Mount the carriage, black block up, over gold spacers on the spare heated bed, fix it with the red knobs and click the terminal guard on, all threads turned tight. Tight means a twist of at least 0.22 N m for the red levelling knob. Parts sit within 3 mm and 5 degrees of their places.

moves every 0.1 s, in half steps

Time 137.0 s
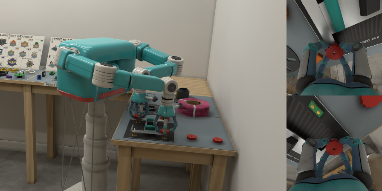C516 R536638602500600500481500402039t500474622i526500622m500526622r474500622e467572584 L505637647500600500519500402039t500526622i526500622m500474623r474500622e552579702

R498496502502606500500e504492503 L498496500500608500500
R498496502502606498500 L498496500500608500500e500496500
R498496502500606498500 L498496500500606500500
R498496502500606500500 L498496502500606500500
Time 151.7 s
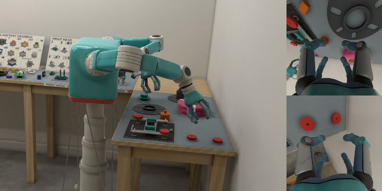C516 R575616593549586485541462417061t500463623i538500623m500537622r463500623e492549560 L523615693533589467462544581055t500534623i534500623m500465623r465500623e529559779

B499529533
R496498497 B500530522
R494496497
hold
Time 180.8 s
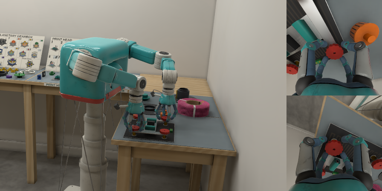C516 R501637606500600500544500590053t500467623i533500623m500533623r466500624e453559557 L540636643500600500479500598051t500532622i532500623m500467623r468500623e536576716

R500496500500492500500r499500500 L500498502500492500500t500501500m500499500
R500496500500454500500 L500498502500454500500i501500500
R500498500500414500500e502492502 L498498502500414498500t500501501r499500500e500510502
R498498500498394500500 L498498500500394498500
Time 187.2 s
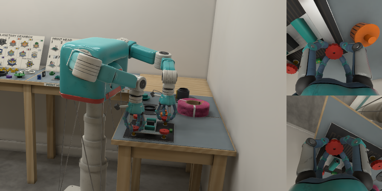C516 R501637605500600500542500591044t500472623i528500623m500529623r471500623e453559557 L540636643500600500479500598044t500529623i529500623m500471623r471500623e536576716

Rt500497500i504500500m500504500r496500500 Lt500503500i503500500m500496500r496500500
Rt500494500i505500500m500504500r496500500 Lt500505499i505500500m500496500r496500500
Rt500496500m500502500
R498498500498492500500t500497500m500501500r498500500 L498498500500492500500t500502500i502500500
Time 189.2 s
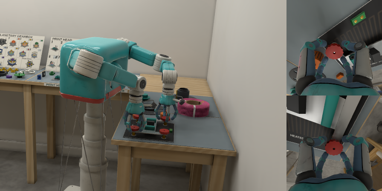C516 R501638606500600500457500410053t500466623i534500623m500533623r467500623e454556557 L540636643500600500520500402053t500533623i534500623m500467623r466500623e536580716

R498498502500390500500 L498496500500390500500
R498498500500392500500e502494502 L498498500500390500500e498514500
R498498500498390500500 L500498502500390498500
R500496500498390500500 L500498502500390498500
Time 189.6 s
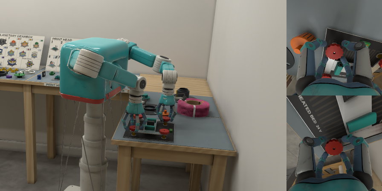C516 R501638605500600500537500407053t500466623i534500623m500533623r467500623e454555557 L541636644500600500586500448053t500533623i534500623m500467623r466500623e535582716

R498496500500390500500 L498496500500390500500
R498498500500390502500 L496496499500392500500
R498498502498390500500e507494505 L498498502500392500500
R500498502498392500500 L500498502500390500500
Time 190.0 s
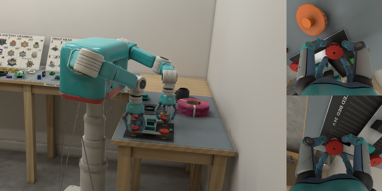C516 R501638605500600500589500455053t500466623i534500623m500533623r467500623e455555558 L540636643500600500598500518053t500533623i534500623m500467623r466500623e535583716

R500496502498392500500 L498498500500390500500
R498496500500390500500t500504500i497500500m500496500r505500500 L498498500502390498500t500496500i496500500m500503500r504500500e492512497
R498498500500390500500t500505500i496500500 L500496500502390498500t500495500i495500500m500504500
R498498500498396500500t500505500m500496500r505500500 L500496502500396500500t500495500r504500500
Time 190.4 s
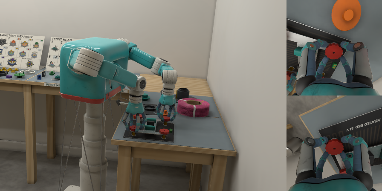C516 R501638605500600500590500544046t500470623i531500623m500530623r470500623e454554558 L541636643500600500545500589047t500530623i530500623m500469623r469500623e534585716

R498498502498436500500t500505500i496500500m500496500r506500500 L498498502500436500500t500495500i495500500m500504501r504500500
R500496502500476500500t500504500i496500500m500496500r504500500 Lt500496500i495500500m500504501r504500500
Rt500501500i496500500m500496500r501500499 Lt500499500i501500500m500504500r504500500
Ri498500500m500499500r502500499 Lt500496498i495500498m500505498r505500498
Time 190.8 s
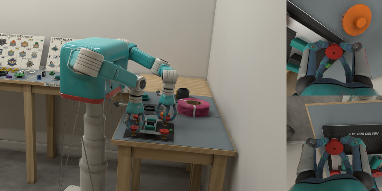C516 R501637605500600500580500560042t500472624i528500623m500528623r472500624e454554558 L540636644500600500527500596043t500527624i529500623m500471624r472500623e534586716

R498498500500508500500t500508497i492500497m500491497r512500496 L498498500498508500500t500489495i485500494m500514494r514500495
R498498500500546500500t500515494i483500493m500482493r521500492e504496503 L498498500500546500500t500483493i476500490m500523490r522500491
R498498500500586500500t500519492i476500490m500475489r526500488 L498496500500586500500t500482492i476500489m500524489r523500490
R498496502500604500500i477500490m500476489 L498496500500604500500
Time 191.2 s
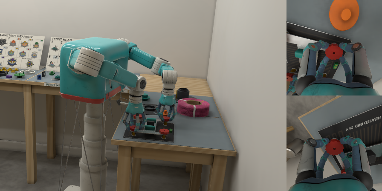C516 R501638605500600500595500531039t500474623i527500622m500526623r475500623e455554558 L540637644500600500558500582039t500526623i527500622m500473622r474500622e534585716

R498496502500608500500 L498496500500608502500m500523490r522500490
R500496502502610500500e498500498 L498496500500610502500t500483493i477500490
R500496500502610498500 L498496502498610500500
R500496500500610498500 L498496502498610500500e504498503
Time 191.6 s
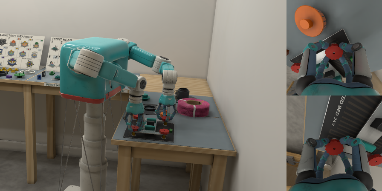C516 R501638605500600500582500443039t500474623i527500622m500526623r475500623e455555558 L541637643500600499600500504039t500526623i527500622m500473623r474500622e535583716

R500496500500610498500 L498496502500608500500
R500496500500610498500e500500500 L498496502500610500500
R500496500500608500500 L498496502500610500500
R500496500502610500500 L498496502500610502500
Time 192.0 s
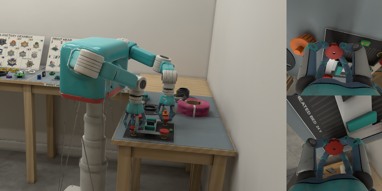C516 R501638606499600500514500401039t500474623i527500622m500526623r474500623e455555557 L540637643500600499571500429039t500526623i527500622m500473623r474500622e536581716

R500496500502610498500 L498496502502610500500
R500496500500608498500e498500500 L498496502500608500500
R500496500500610498500 L500496502500610500500
R500496500500610500500 L500496502500610500500
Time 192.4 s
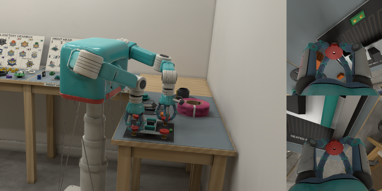C516 R501638606500600500437500422039t500474623i527500622m500526623r474500623e454556557 L540637643500600500496500400039t500526623i527500622m500473623r474500622e536580716

R498496498500610500500 L500496502500608500500
R498496500500608498500e502498502 L500496502500608502500
R498496500500608498500 L500496502500610500500
R498496498500608500500 L500496502500608500500
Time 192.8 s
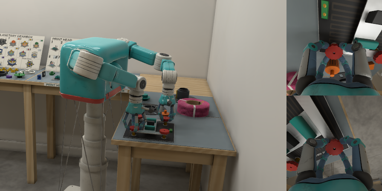C516 R501638606500600500400500492039t500474623i527500622m500526623r474500623e454557557 L540637643500600499425500434039t500526623i527500622m500473623r474500622e536578716

R498496500500610500500 L500496500500608500500e498502498
R498496500500610500500 L500496500500610500500
R498496500500608500500 L500496500500608500500
R498496500500608500500e500500500 L500496500500608500500
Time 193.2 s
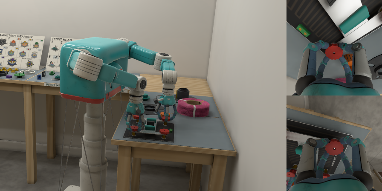C516 R501638606500600500426500568039t500474623i527500622m500526623r474500623e454558557 L540637643500600500400500510039t500526623i527500622m500473623r474500622e536578716

R496496499500610498500 L500496500500610500500
R496496499500610498500 L500496500500610500500
R498496500500610500500t500513494i483499493m500482492r519499492 L500496500500610500500t500487495i482501493m500518493r517501493
R498496500502610500500t500505498i494500498m500494498r507500498e500498500 L498496500500610500500t500496498i494500498m500506498r506500498
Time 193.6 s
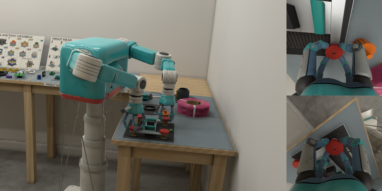C516 R501638605500600500499500600039t500474623i527500622m500527623r474500623e453559557 L540637643500600500439500580040t500526623i527500622m500473623r474500622e536577716

R498496500502602500500t500499500i501500500m500501500r499500500 L498496500500602500500t500501500i501500500m500499500r499500500
R498496502500564500500t500498500i502500500m500502500r498500500 L498496500500564500500t500502500i502500500m500498500r498500500
Rt500497500i503500500m500503500r497500500 L498496500500524500500t500503500i503500500m500497500r497500500
R498498502500504500500t500496500i504500500m500503500r497500500 Lt500504500i503500500m500496500r496500500
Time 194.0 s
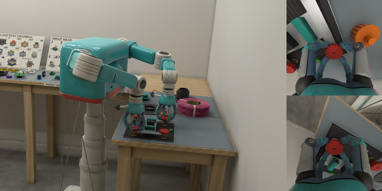C516 R501638605500600500537500593045t500471623i530500623m500530623r471500623e453559557 L541636643500600500475500597046t500529623i530500623m500470623r471500623e536576716

Rt500495500i505500500m500504500r495500500 Lt500505500i504500500m500496500r496500500
Ri503500500 L498498502
Lt500502500
R498496500500492500500 L500498502500492500500r499500500
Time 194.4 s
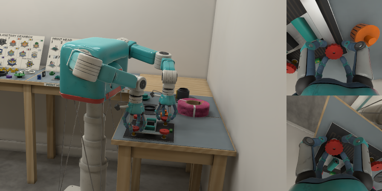C516 R501638606500600500538500593053t500467623i533500623m500533623r467500623e453559557 L540637643500600500475500597053t500534623i533500623m500467623r467500623e536576716

R498496500500454500500m500501500 L498498500500454500500
R500498500498412500500 L498496500500412500500
R500498500498394500500e502494500 L498496500500394498500
R498496502500390500500 L500498502500390498500e500510502
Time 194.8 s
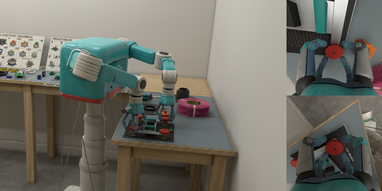C516 R501638605500600500474500597054t500466623i533500623m500533623r467500623e454558557 L541636643500600500421500562054t500534623i533500623m500467623r467500623e536576716

R498496502500390500500 L498498502500390500500
R498498500498390500500 L498498502500392500500
R500498500498388500500 L498496500500390498500
R500498502498390500500e502494500 L498496500500390498500
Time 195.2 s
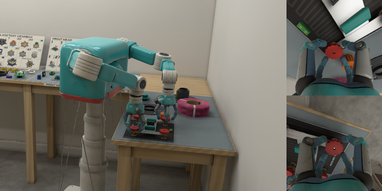C516 R501638605500600500417500555054t500466623i533500623m500534623r467500623e454558557 L540637643500600500400500495054t500534623i533500623m500467623r467500623e536577716

R498498502500390500500 L498496500500390500500
R498496500500392500500 L500498502500392500500
R498496500498390500500 L500498502500390498500
R498498500498390500500e504494503 L498498500500390498500
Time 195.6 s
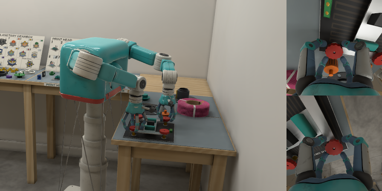C516 R501638605500600500406500466054t500466623i533500623m500534623r467500623e454557557 L540637644500600500444500417054t500534623i533500623m500467623r467500623e536578716

R498498502498390500500 L498496500500390500500
R500496500498390500500 L500496502500390500500e500512502
R498498500500390502500 L500498502500390498500
R498498500500390502500 L498498500500390498500
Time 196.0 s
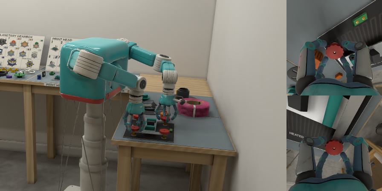C516 R501638605500600500452500412054t500466623i533500623m500534623r467500623e454556557 L541637644500600500513500401054t500534623i533500623m500467623r467500623e536580716

R498498502498388500500e502494500 L498496500500390498500
R498498502498390500500 L498498502500392500500
R500496502500390500500 L498498502500390500500
R500498500500390500500 L498498500500390498500
